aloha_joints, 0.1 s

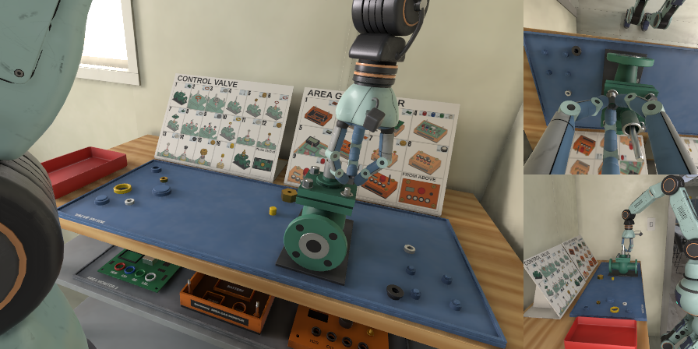R joints 32 12 104 6 57 -103, 377 -236 1044, 0 1 -100, 38 92 1, 11, tips 0 -12 146, 13 8 146, -12 7 146. Torso joints 270. Base. Camera -106 -242 1238, 86 30 -41, 36 -93 6
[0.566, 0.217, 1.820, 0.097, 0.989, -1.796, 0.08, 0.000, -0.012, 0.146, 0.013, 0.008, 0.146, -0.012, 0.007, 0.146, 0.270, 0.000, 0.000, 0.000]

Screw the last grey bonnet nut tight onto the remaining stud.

[0.565, 0.227, 1.833, 0.098, 0.965, -1.797, 0.00, 0.000, 0.001, 0.139, -0.003, -0.001, 0.137, 0.004, -0.004, 0.136, 0.270, 0.000, 0.000, 0.000]
